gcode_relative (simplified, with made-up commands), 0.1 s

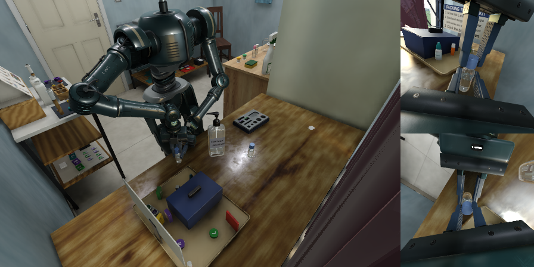R 305 -267 80, 0 -1 -100, 70 72 0, 23. L 303 -263 42, 42 -90 -14, -91 -42 0, 26. Base. Camera 854 -678 744, -53 55 -65, 75 66 -5

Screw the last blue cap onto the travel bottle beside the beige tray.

T1 G91 G1 X0.4 Y0.8 Z2.0 A0.0 B0.0 C0.0 S17.7
T2 G91 G1 X0.0 Y0.0 Z0.0 A-0.1 B0.2 C0.0 S20.7
